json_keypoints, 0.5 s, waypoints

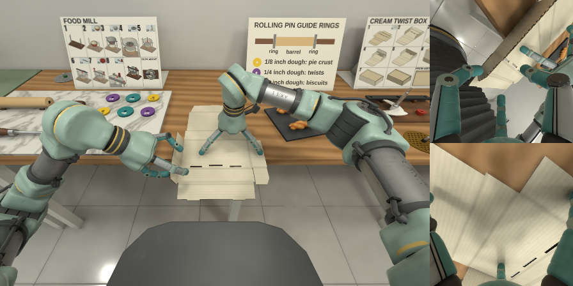R 562 -52 2, 11 0 -99, -99 0 -11, 142, tips 0 -109 127, 96 55 129, -96 55 128. L 420 108 63, 19 -62 -76, 94 -11 32, 73, tips 0 45 146, 38 -23 146, -39 -23 147. Base. Head 0 46. Camera 123 1 464, 68 0 -73, 0 -100 0
{"right": {"points": [549.5, -52.2, 121.1, 642.9, -51.7, 10.4, 481.8, -52.3, -6.8], "thumb": [0.0, -109.1, 127.0], "index": [95.6, 54.8, 128.5], "middle": [-95.8, 54.7, 128.5]}, "left": {"points": [396.9, 182.4, 154.8, 463.7, 102.9, 78.6, 375.9, 113.3, 48.3], "thumb": [0.0, 45.3, 146.4], "index": [37.9, -22.8, 146.5], "middle": [-38.6, -22.6, 146.5]}, "base": [0.0, 0.0, 0.000], "head": [-0.001, 0.800]}

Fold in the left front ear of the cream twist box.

{"right": {"points": [546.6, -51.9, 112.9, 642.4, -52.0, 4.3, 481.6, -52.0, -16.5], "thumb": [0.0, -109.5, 126.6], "index": [91.2, 54.7, 130.9], "middle": [-91.8, 54.7, 130.5]}, "left": {"points": [385.2, 145.6, 151.9, 461.7, 75.7, 75.3, 373.0, 74.4, 45.2], "thumb": [0.0, 45.1, 146.4], "index": [38.8, -23.0, 146.5], "middle": [-38.4, -22.5, 146.7]}, "base": [0.0, 0.1, 0.000], "head": [-0.002, 0.799]}
